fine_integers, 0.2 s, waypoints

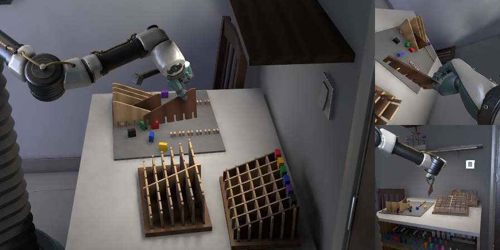R 482 -559 233, 37 -15 -92, 50 86 6, 0, tips 15 38 124, 24 53 125, 7 54 125, -10 43 56, -22 41 51. Base. Camera -521 -1690 1067, 57 63 -53, 74 -67 -1
48216,-55947,23258,7246,26358,-696,0,1543,3829,12396,2416,5263,12527,721,5387,12477,-1044,4278,5575,-2195,4142,5112,0,0,0

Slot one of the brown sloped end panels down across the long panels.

48326,-55930,23234,7250,26353,-686,0,1798,5432,11793,2160,4423,12233,609,4644,12098,-1068,4312,5554,-2152,4137,5108,-695,-674,-407
